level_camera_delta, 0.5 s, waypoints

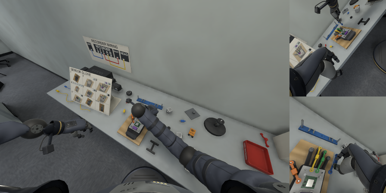R 31 587 352, 0 100 0, 68 0 74, 4, tips 15 33 124, 16 60 125, 7 45 63, -10 43 56, -22 42 50. L -330 546 211, 0 100 0, -77 0 -64, 14, tips 15 -27 124, 16 -67 126, 6 -44 74, -10 -40 66, -21 -39 59. Base. Head 0 48. Camera 689, 0 74 67, 100 0 0

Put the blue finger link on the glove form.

R484528505500499501496t500511497i502490497m500500500r500500500l500500500 L500500500500500500499t500500500i500501500m500500500r500500500l499500499 B500500500
